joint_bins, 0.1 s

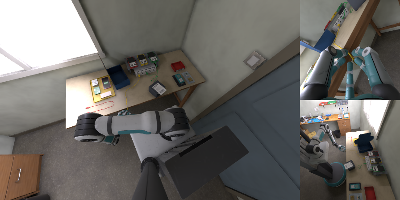R joints -70 75 105 -68 79 12, 380 208 832, 73 -66 -20, 0 29 -96, 27, tips 0 -22 146, 20 -6 146, 12 17 146, -13 17 146, -20 -7 146. Torso joints 766. Base. Camera -2 162 1692, 42 -21 -89, -44 -90 0

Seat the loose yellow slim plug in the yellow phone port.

130 128 128 126 128 128 35 128 126 130 132 126 130 131 131 130 125 132 131 124 126 130 128 128 128 128
